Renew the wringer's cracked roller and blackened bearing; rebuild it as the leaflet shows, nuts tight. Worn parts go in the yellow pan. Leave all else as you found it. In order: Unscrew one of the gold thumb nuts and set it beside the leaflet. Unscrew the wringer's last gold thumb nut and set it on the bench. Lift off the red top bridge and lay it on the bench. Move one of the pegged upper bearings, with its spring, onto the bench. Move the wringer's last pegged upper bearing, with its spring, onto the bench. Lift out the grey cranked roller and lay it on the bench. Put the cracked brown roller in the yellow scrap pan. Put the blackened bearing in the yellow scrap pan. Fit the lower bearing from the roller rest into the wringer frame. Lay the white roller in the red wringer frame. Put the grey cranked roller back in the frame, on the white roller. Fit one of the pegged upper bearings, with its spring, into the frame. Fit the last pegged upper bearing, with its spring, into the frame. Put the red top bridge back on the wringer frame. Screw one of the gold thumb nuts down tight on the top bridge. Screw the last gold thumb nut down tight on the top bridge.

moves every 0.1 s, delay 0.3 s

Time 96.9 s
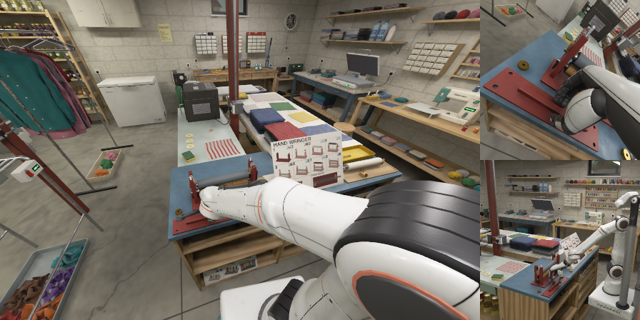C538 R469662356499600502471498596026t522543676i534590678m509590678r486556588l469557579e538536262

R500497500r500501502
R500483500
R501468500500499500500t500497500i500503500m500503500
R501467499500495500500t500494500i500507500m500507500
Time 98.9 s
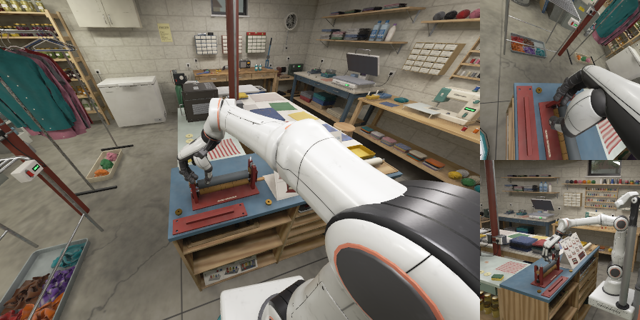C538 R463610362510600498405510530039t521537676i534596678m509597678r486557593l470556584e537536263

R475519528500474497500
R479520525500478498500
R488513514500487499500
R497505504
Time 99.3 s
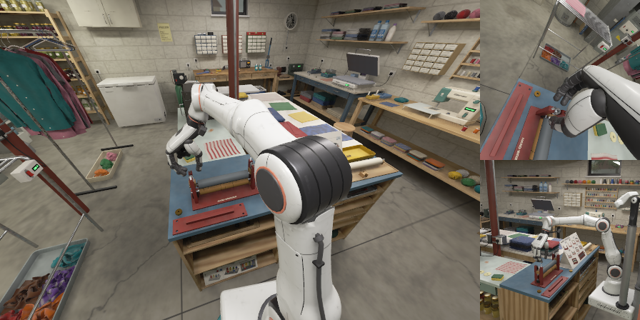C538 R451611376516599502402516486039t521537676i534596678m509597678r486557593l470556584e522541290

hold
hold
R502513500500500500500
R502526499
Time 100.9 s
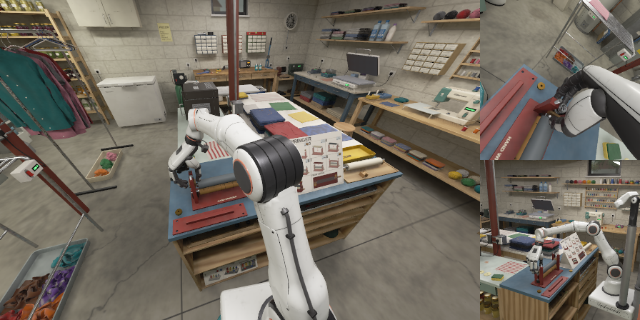C538 R446634381517598505406518470037t521537677i534595678m509595678r486557593l470556584e514548304

Rt500505500i500497500m500495500
Rt501503499i500498499m500499499
Rt501507498i500496498m500498498r500501499l501500499
Rt501510497i499494498m500497498r500500496l501500496
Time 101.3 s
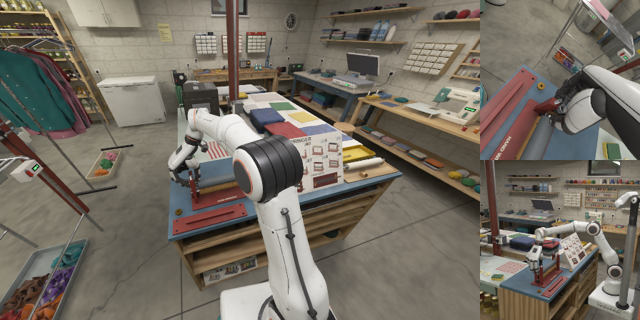C538 R446634381518598505406518470028t521540677i534589679m509589678r486557593l470556584e514548304

Rt501512497m500496498r500500496
Rm500496499r500500496l501501496
R501497499r500500496l501501496
R501495499r500501496
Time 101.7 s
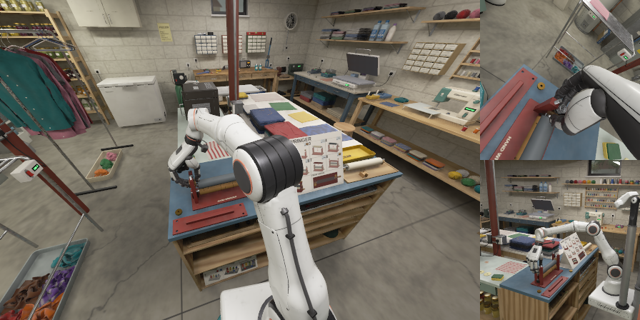C538 R446634381518598505406518470027t521541677i534588678m509589677r486557591l470556582e514548304

R502493499t501510498r500501496l500501497
R502492499r500501496l500501497
R501494500
Rr499501497l500501497
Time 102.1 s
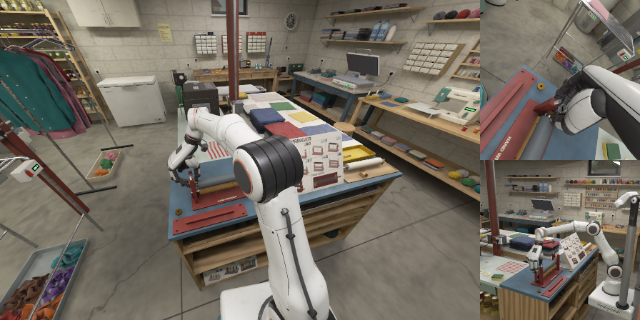C538 R446633381518598505406518470026t521542676i534589678m509589678r486557586l470557577e514548304

hold
Rr499502498l500501498
hold
hold
R502498498r500502499
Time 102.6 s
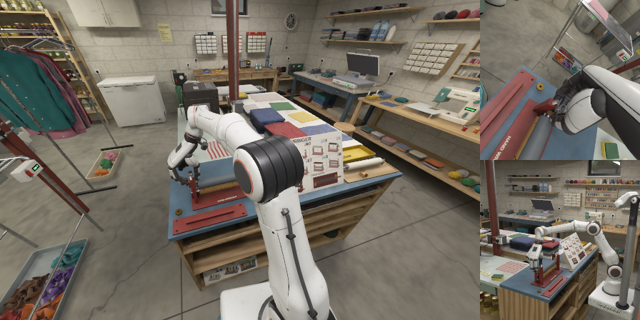C538 R446632381517598505406518470026t521542677i534589678m509589678r486558581l469559573e514548304

hold
R501498498
hold
hold
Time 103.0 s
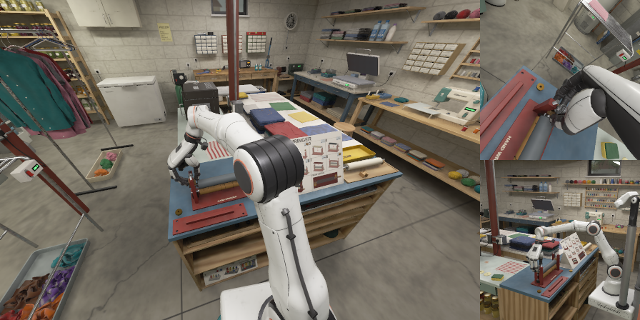C538 R446632381517598505406518470026t521542677i534589678m509589678r486560580l469559572e514548303

hold
R502489499
R502479499
R502468499i499493498m500495498
R501461500
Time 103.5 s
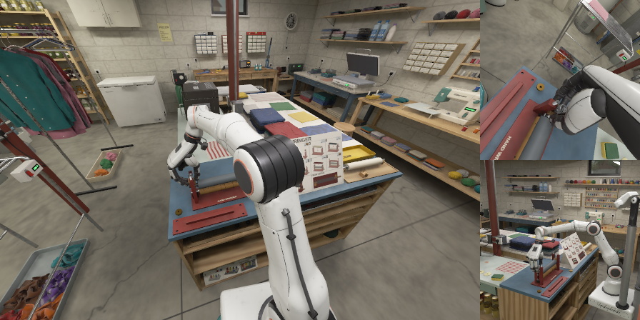C538 R446631381518598505406518470026t521542677i534589678m509589678r486561579l469559572e514548303

R500458500500504500500
R497463500500509500500t500507498
R488482500500513500500
R479503502500518500500
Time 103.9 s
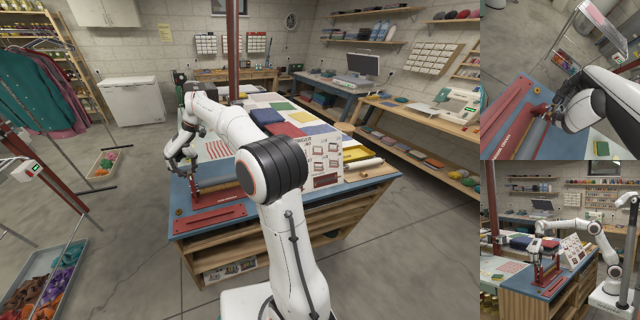C538 R446617381517598505406518471022t521544676i534587678m509588677r486561579l469559572e515547302

R472524503500523500500
R469539503500527500500
R472549502501529501500
R476554502502530501500
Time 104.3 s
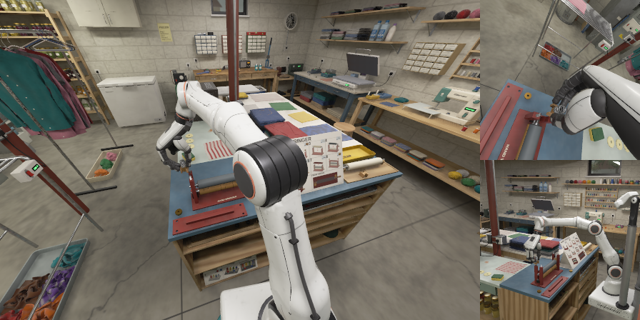C538 R439612382518598501402518494022t521544676i534586678m509587677r486561579l469559572e514547301

R481554501502530501500
R485553501502528502500
R491547500503524502500
R497538499503519501500
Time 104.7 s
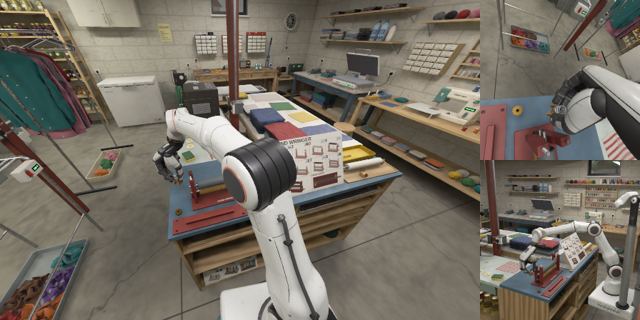C538 R427634383518598492409520537022t521544676i534586678m509587677r486561579l469559572e510547300

R500522499502511501500
hold
hold
R501499498501500500500
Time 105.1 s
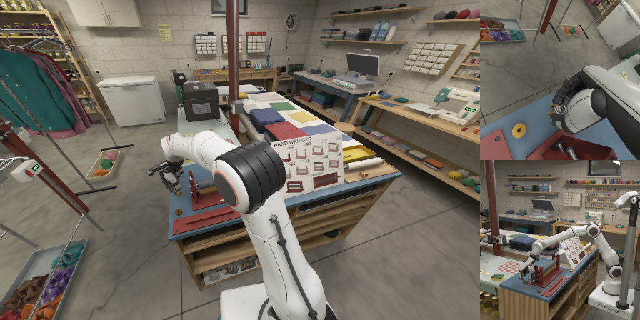C538 R424653383514598487426519565022t521544676i534586678m509587677r486561579l469559572e506549300

hold
hold
R500508501500500499500
R499517502
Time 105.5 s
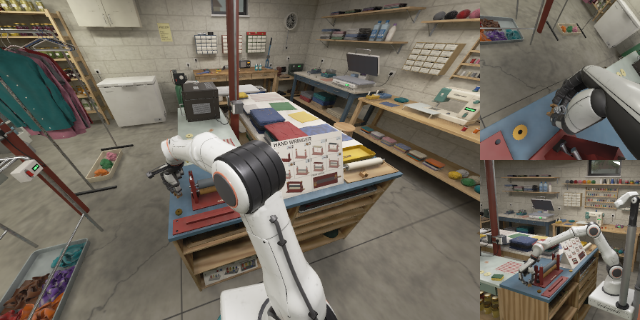C538 R423654383513598488427518566022t521544676i534586678m509587677r486561579l469559572e506549299

R499518501500500499500
R501512499
hold
R501501499t501506498i500497499m500497499
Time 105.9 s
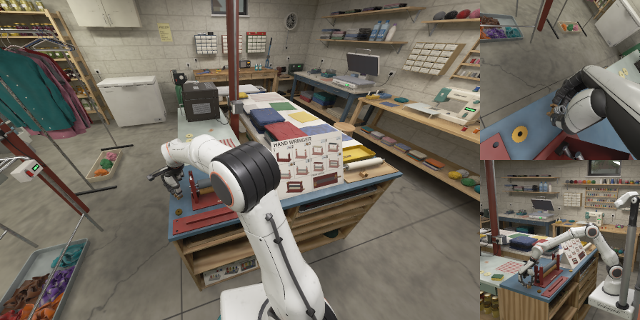C538 R423659384515598488427519566022t521544676i534586678m509587677r486561579l469559572e504550301

R501501499t501502500i500499500m500499500
Rt501500500i500501500m500501500
Rt500499500i500502500m500502500
Rt500499500i500503500m500502500
Rt500498500i500503500m500503500
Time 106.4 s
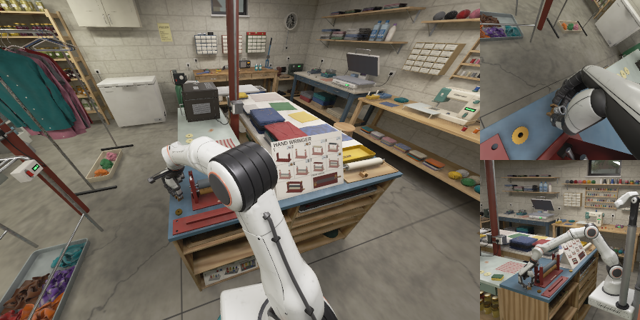C538 R423661384515598488427519566023t521543676i534586678m509587677r486561579l469559572e503551302

Rt500495500i500507500m500506500r500499502l500499502
Rt501494500
Rm500504500r500497508l500499506
Rt501500500i500502500r500498506l502496506
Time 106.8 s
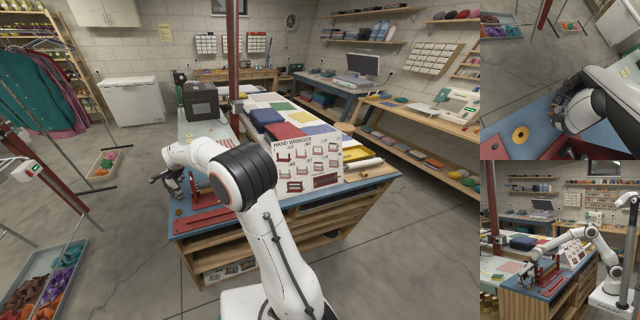C538 R423661384515598488428519566029t521540676i534590678m509591677r486561580l469559572e503551302

Rt500501500l501498507
Rr500500503l501499506
Rr500500503
Rr500500503
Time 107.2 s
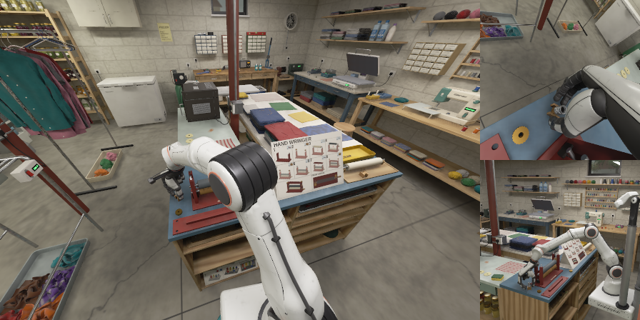C538 R423661384515598488428519566039t521536676i534596678m509596677r486558587l470555579e503551302

Rr500500503l500500501
R501496499r500500503
R501483499r500499502
R501467499500501500500
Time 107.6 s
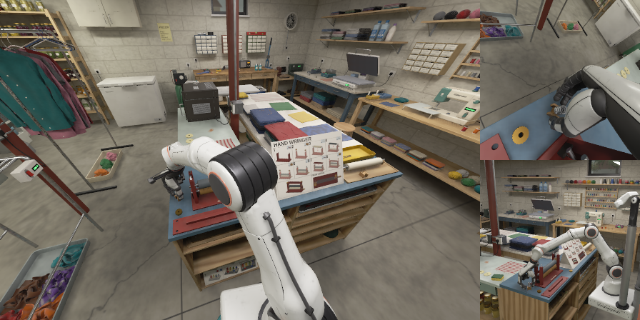C538 R423661384515598488428519566039t521536676i534596678m509596677r486558591l470555584e503551302

R501456500500503500500r500500501
R502452500500506500500
R505447500500516500500
R510446501500525500500
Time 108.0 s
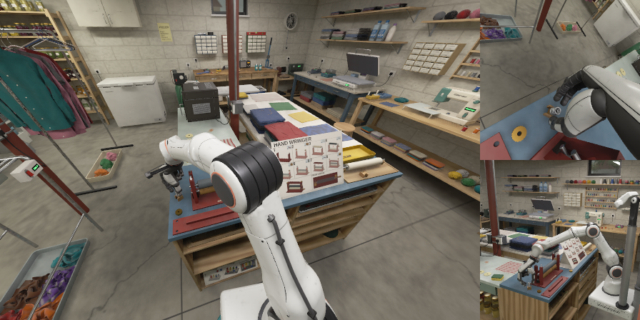C538 R423652384514598488428518567039t521536676i534596678m509596677r486557593l469555584e505549300

R519449504500529499500
R528457506500530499500
R538468507500530499500
R547476509500530499500
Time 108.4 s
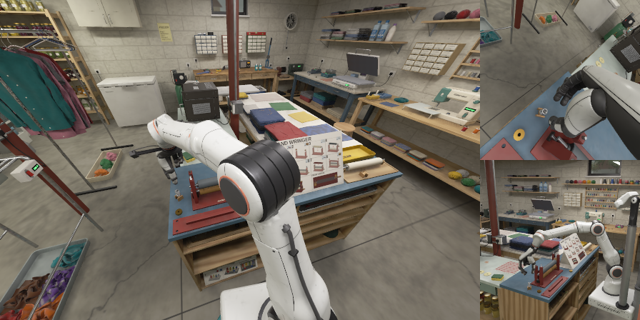C538 R426629385509598485450517585039t521536676i534596678m509596677r486557594l469555584e509545294

R555485511499529499500
R560491512499529499500
R563494513500529498500
R563495512500528498500
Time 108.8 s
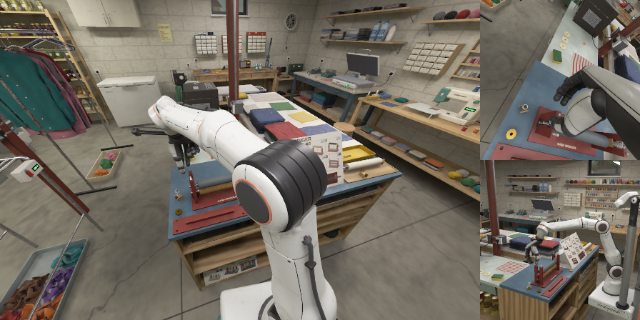C538 R443616388501599483493517598039t521536676i534596678m509596677r486557594l469555584e515542289

R563496512500528498500
R564496512499528498500
R564496512499529498500
R563495512500529498500
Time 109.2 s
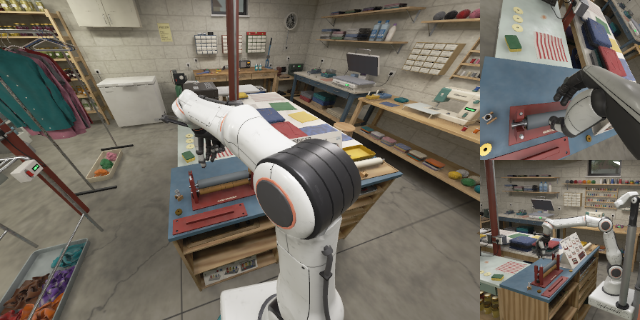C538 R469614394492598484535517592039t521536676i534596678m509596677r486557594l469555584e522539285

R563495511500528498500
R562496511499528498500
R557497510499526498500
R547500509500522498500
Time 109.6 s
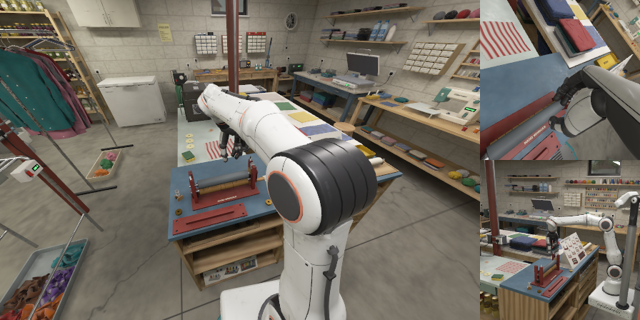C538 R495612399486598489571518568039t521536676i534596678m509596677r486557594l469555584e526539286

R530508505500518498500
R514516501499514498500
R505513499
R502504499500502499500
